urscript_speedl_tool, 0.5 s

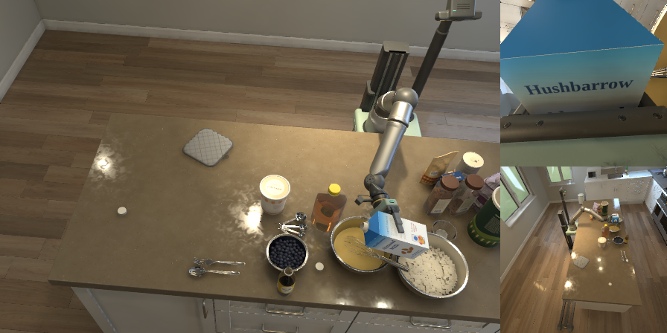R 540 1342 758, 13 7 -99, -28 96 4, 92. Base. Camera 2459, 2 79 62, 100 -3 0

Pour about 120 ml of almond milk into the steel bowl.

speedl(in_tool([-0.019, 0.002, 0.002, 0.06, 0.00, 0.23]), a=5)
rq_move(55)
set_base([0.000, 0.000, 0.000])
